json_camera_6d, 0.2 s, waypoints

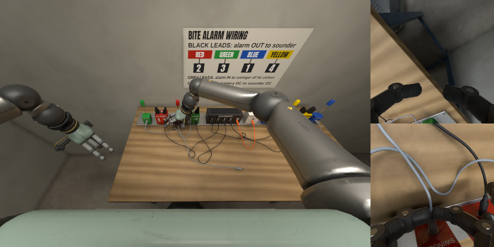R -45 9 782, -31 54 78, -95 -16 -27, 0, tips 0 -10 130, 23 78 145, 0 7 132, -23 78 145. L -425 96 606, 13 54 83, -77 -47 43, 25, tips 0 22 129, 23 -103 129, 0 -20 131, -23 -102 129. Base. Head 0 52. Camera 664, 0 -62 -79
{"right": {"position": [-0.045, 0.009, 0.782], "rotation": [0.018, 0.823, -0.567, -0.949, -0.164, -0.268], "gripper": 0.000, "thumb": [0.000, -0.010, 0.130], "index": [0.023, 0.078, 0.145], "middle": [0.000, 0.007, 0.132], "ring": [-0.023, 0.078, 0.145]}, "left": {"position": [-0.425, 0.096, 0.606], "rotation": [-0.621, 0.696, -0.361, -0.774, -0.469, 0.426], "gripper": 0.025, "thumb": [0.000, 0.022, 0.129], "index": [0.023, -0.103, 0.129], "middle": [0.000, -0.020, 0.131], "ring": [-0.023, -0.102, 0.129]}, "base": [0.000, 0.000, 0.000], "head": [-0.002, 0.903]}

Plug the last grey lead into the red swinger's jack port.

{"right": {"position": [-0.046, 0.010, 0.781], "rotation": [0.034, 0.817, -0.575, -0.948, -0.155, -0.276], "gripper": 0.000, "thumb": [0.000, 0.006, 0.118], "index": [0.023, 0.078, 0.145], "middle": [0.000, -0.019, 0.111], "ring": [-0.023, 0.078, 0.145]}, "left": {"position": [-0.425, 0.096, 0.607], "rotation": [-0.619, 0.695, -0.366, -0.775, -0.467, 0.426], "gripper": 0.025, "thumb": [0.000, 0.022, 0.129], "index": [0.023, -0.102, 0.129], "middle": [0.000, -0.021, 0.131], "ring": [-0.023, -0.102, 0.129]}, "base": [0.000, 0.000, 0.000], "head": [-0.004, 0.904]}
